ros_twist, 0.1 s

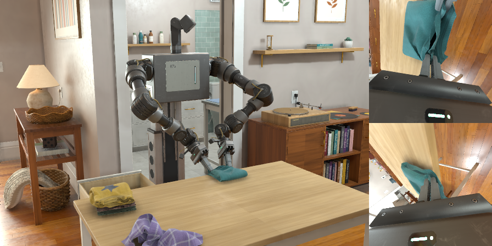R 517 -58 822, 70 24 -67, -70 1 -72, 4. L 516 55 822, 70 -25 -67, -69 0 -72, 5. Base. Camera 2081 -1016 1445, -87 45 -21, 47 88 -1

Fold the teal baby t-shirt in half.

right_twist: {linear: {x: 0.000, y: -0.001, z: 0.015}, angular: {x: 0.01, y: -0.10, z: 0.04}}
right_gripper: {position: 0.014}
left_twist: {linear: {x: 0.000, y: -0.001, z: 0.016}, angular: {x: 0.01, y: -0.10, z: -0.04}}
left_gripper: {position: 0.007}
cmd_vel: {linear: {x: 0.000, y: 0.000}, angular: {z: 0.00}}
